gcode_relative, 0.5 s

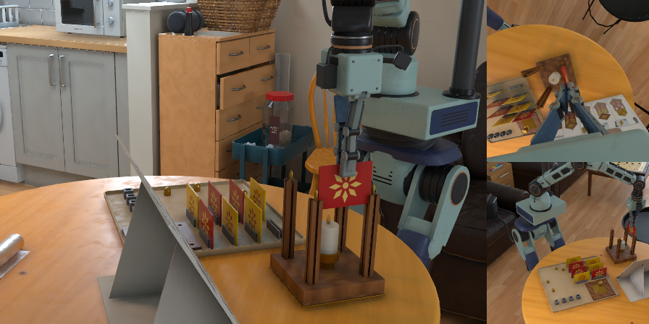R 556 315 237, -2 1 -100, 38 93 0, 2. Base. Camera 1332 952 535, -63 -72 -29, -76 65 2

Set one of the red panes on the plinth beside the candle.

G91 G1 X-1.6 Y0.9 Z-75.6 A-0.6 B-1.1 C0.0 S0.4
